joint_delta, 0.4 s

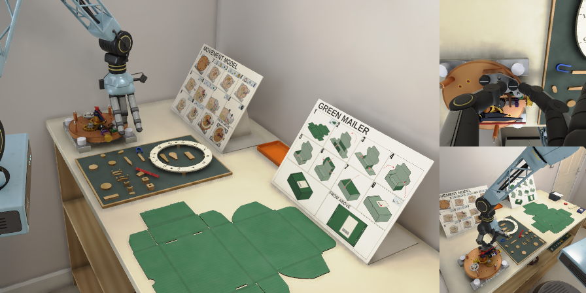R joints -67 36 -20 106 18 41 120, 458 512 85, 0 1 -100, 13 -99 -1, 20, tips 0 -23 175, 30 126 156, 0 21 178, -30 126 156. Torso joints 524. Base. Camera 290 -1028 804, 29 83 -47, 95 -31 5

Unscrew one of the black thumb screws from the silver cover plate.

R500500500500500500500480t500505499i500500501m500490498r500499501 B500500500
